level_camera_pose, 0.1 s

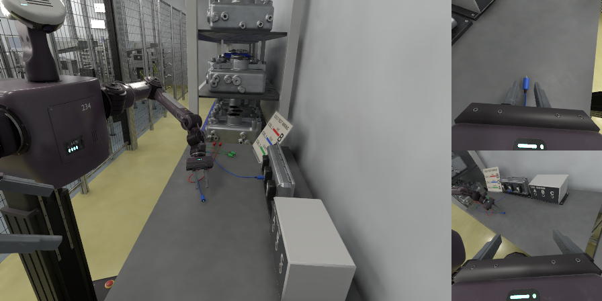R -281 259 317, 60 56 57, 57 21 -80, 110. L -81 535 859, 17 77 -62, -97 0 -26, 31. Base. Camera 1433, 1 40 92, 100 -3 0
R430565329560556557557521420110 L480634465517577438403500474031 B500500500

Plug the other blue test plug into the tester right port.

L480637463516577438403500475031
